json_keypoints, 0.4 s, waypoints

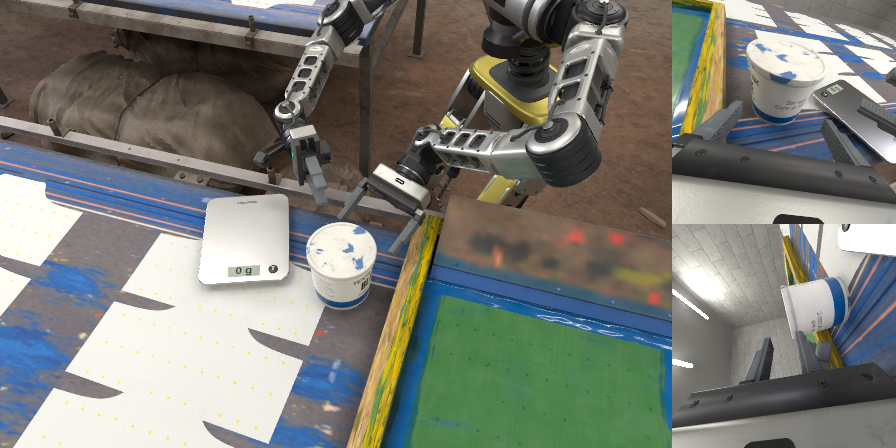R 558 163 129, 16 99 -5, -1 -5 -100, 32. L 503 246 72, 85 35 -39, 38 -92 2, 110. Camera 827 805 858, -27 -59 -76, -89 45 -3
{"right": {"points": [538.9, 44.5, 135.0, 557.8, 164.1, 155.0, 557.4, 161.6, 103.1]}, "left": {"points": [400.5, 204.1, 118.6, 527.8, 185.5, 73.1, 478.1, 305.6, 70.5]}}

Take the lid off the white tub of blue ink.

{"right": {"points": [538.9, 44.4, 135.0, 557.7, 164.0, 155.1, 557.3, 161.5, 103.2]}, "left": {"points": [399.7, 208.4, 109.4, 529.0, 194.7, 68.1, 476.2, 313.5, 67.9]}}
